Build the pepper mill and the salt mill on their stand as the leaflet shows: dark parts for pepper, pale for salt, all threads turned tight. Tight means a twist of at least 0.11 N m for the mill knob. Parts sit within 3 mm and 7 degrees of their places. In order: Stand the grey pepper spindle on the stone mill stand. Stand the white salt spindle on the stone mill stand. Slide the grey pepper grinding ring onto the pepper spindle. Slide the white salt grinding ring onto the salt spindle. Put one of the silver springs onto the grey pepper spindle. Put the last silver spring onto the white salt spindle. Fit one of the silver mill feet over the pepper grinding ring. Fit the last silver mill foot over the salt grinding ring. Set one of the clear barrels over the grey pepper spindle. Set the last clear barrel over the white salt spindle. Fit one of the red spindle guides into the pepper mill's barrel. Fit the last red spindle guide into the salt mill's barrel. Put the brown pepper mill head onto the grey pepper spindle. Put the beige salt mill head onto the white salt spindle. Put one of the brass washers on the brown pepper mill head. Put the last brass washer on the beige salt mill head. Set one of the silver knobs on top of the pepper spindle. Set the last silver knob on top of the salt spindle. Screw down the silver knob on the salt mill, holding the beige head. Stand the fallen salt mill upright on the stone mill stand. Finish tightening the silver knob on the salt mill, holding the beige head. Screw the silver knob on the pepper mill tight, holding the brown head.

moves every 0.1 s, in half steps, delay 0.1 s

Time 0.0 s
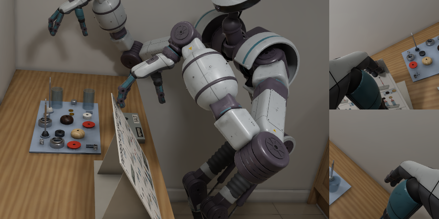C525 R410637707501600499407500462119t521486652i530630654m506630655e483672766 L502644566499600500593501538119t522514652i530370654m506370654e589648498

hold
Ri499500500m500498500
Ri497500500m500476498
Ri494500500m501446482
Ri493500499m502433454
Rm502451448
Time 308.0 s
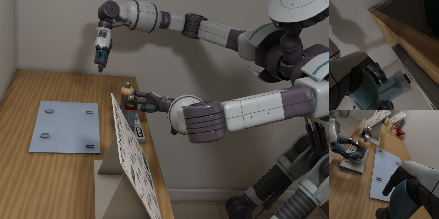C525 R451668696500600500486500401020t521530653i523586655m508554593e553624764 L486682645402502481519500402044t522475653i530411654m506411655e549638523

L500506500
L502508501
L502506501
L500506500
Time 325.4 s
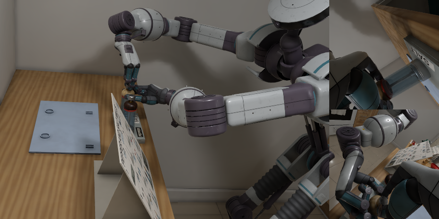C525 R485664643500600500535500406008t522537653i524577655m509554589e540627753 L486673644402500480520500402027t521474653i522410654m508445579e549632522

Rm500500496
R500500500500506500500m500500496
R500500500500540500500
R502500501500576500500m500500496 Lt504468492m500499499
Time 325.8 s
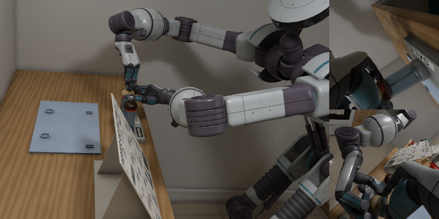C525 R485664643500600500533500406008t522538653i524577655m509554584e541627753 L486673644402500480520500402027t521474653i522410654m508445579e549632522

R501498503500592500500
R502498501499590502500t508532488m500501497e548478542
R500498500499580502500
R498498499499550502500t513532489i504469487m500501498
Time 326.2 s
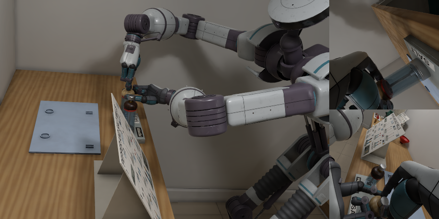C525 R486665643501600501479501402006t515538652i525576654m509554580e550624761 L486673644402500480520500402027t521474653i522410654m508444579e549632522

R498498499499520502500
hold
R499498502t514533488m500501500
hold
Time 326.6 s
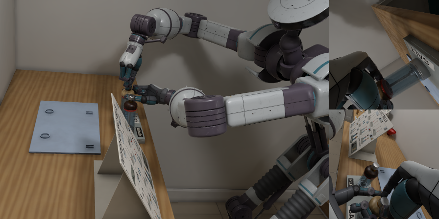C525 R485665643500600500459500409007t515538652i525575654m509555579e553623764 L486673644402500481519500402027t521474653i522410654m508444579e549632521

hold
Rt514533487i504470487
hold
Rt514534487
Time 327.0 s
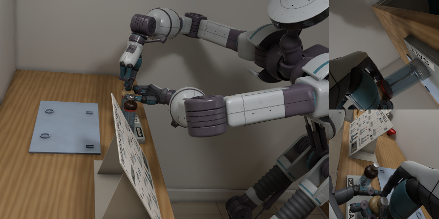C525 R485664643500600500459500409008t517538652i526575655m509556579e553623764 L486673644402500481519500402027t521474653i522410654m508444579e549632521

Ri501469486
hold
Rt514533487
Rt513533487i506470488
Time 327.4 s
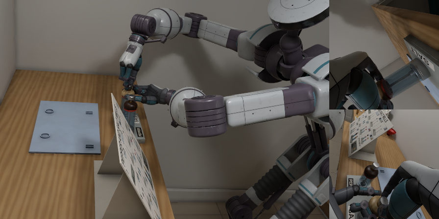C525 R485664643500600500459500409008t520538653i524576654m509556579e553623764 L486673644402500481519500402027t521474653i522410654m508444579e549632521

R500498500
hold
R500498500500522500500
R500498500500552500500
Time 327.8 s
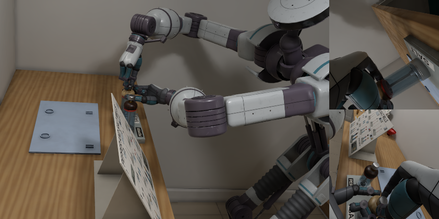C525 R485664643500600500458500409009t524537653i523576655m509556579e553623764 L486673644402500481519500402027t521475653i522410654m508444579e549632521

R503498499500560500500
R503496499499538502500t507534487
hold
hold
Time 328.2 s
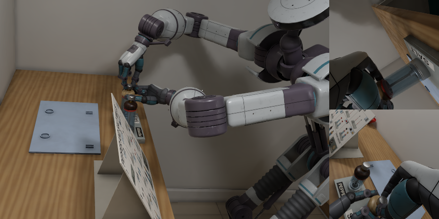C525 R485664643500600500433500426009t524537653i524576655m509556579e554623765 L486673644402500481519500402027t522475653i522410654m508444579e549632521

hold
hold
R500498500502518501500
R500498500500532500500
R500498500500540500500
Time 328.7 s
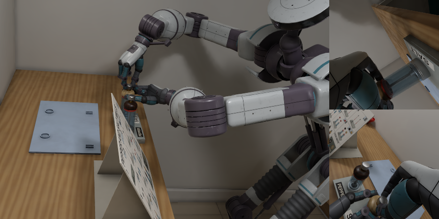C525 R485664643500600500430500429009t524538653i524577655m509556579e554623765 L486673644402500481519500402027t521475653i522410654m508444579e549632521

R499498502500542500500e490494493
R499498502502542501500
R499496502502540501500
R500498500500526500500
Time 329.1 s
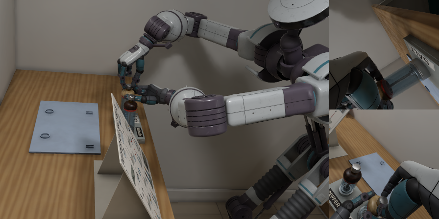C525 R485664643500600500413500450008t522538653i524577655m509556579e552622764 L486673644402500481519500402027t522475653i522410654m508444579e549632521

R500496500500512500500
hold
Lt504467491
hold
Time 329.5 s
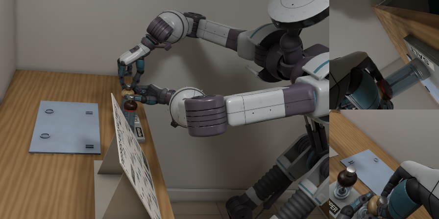C525 R485664643500600500408499460008t522538653i525577655m509556579e551622762 L486673644402500481519500402027t521475653i522410654m508444579e549632521

hold
hold
hold
R502496501
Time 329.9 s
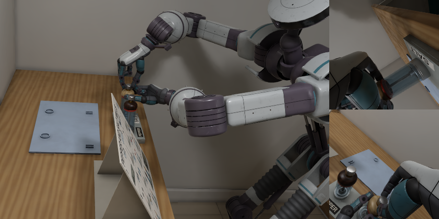C525 R485664643500600500408500460008t522538653i525577655m509556579e551622762 L486673644402500481519500402027t521475653i522410654m508444579e549632521

hold
hold
hold
R500496500501516498500
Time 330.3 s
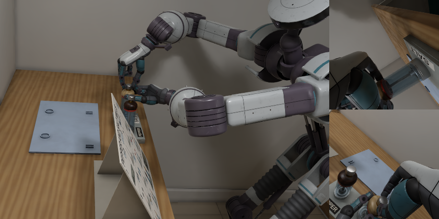C525 R485664643499600500408499460008t522538653i525577655m509556579e551622762 L486673644402500481519500402027t521475653i522410654m508444579e549632521

R500496500501532498500
R501496498500540500500
R502496501502542501500
R502496501502542501500
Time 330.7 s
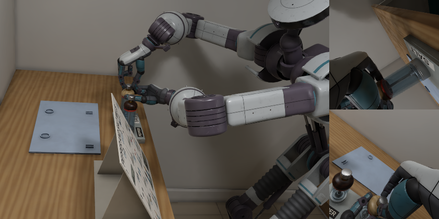C525 R485664643500600500403500476008t521538653i525577655m509556579e548623760 L486673644402500481519500402027t521475653i522410654m508444579e549632521

R502496501503542499500e464498469
R500496500503542499500
R500494500503538499500
R500496500500526500500
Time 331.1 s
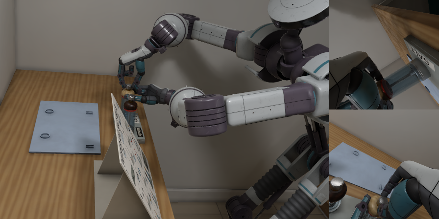C525 R485664644500600500400500500008t520538653i525577655m509556579e542623755 L486673644402500481519500402027t521475653i522410654m508444579e549632521

Rt513533487
hold
R502494501503502499500
hold
